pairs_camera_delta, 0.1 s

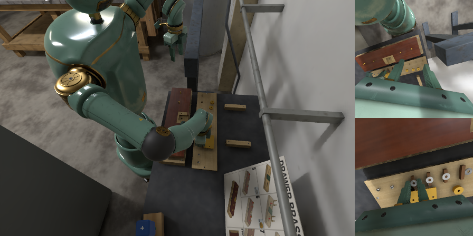R 114 126 858, 6 57 82, 13 -82 56, 17. L -2 -304 813, 6 57 82, 62 -66 42, 50. Base. Camera 811, -6 -57 -82

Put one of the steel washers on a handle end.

R: position x=-4 y=-15 z=-24 grip=-10 | base forward=+0 left=+0 turn_left=+0.0
